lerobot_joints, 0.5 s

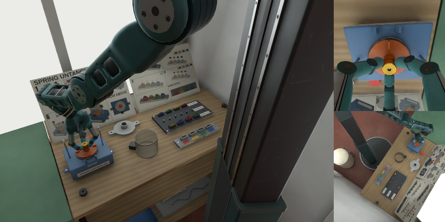R joints 35 41 32 -21 -108 -32, 414 -276 105, 0 0 -100, 100 -5 0, 24, tips 0 -20 152, 17 10 152, -17 10 153. Torso joints 823. Base. Camera 107 386 759, -3 -80 -60, -100 4 0
{"j1.pos": 34.8, "j2.pos": 41.4, "j3.pos": 31.9, "j4.pos": -20.7, "j5.pos": -107.7, "j6.pos": -32.2, "grip.pos": 16, "thumb_x.pos": 0.0, "thumb_y.pos": -20.4, "thumb_z.pos": 151.9, "index_x.pos": 17.2, "index_y.pos": 9.9, "index_z.pos": 152.2, "middle_x.pos": -17.4, "middle_y.pos": 10.1, "middle_z.pos": 152.9, "t1.pos": 823.4, "forward.pos": 0.0, "left.pos": 0.0, "turn_left.pos": 0.0}

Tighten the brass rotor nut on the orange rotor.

{"j1.pos": 30.3, "j2.pos": 23.4, "j3.pos": 64.9, "j4.pos": -39.8, "j5.pos": -89.4, "j6.pos": -87.9, "grip.pos": 19, "thumb_x.pos": 0.0, "thumb_y.pos": -21.4, "thumb_z.pos": 151.9, "index_x.pos": 19.2, "index_y.pos": 10.9, "index_z.pos": 151.2, "middle_x.pos": -20.7, "middle_y.pos": 11.8, "middle_z.pos": 152.1, "t1.pos": 823.4, "forward.pos": -0.2, "left.pos": 0.0, "turn_left.pos": 0.0}
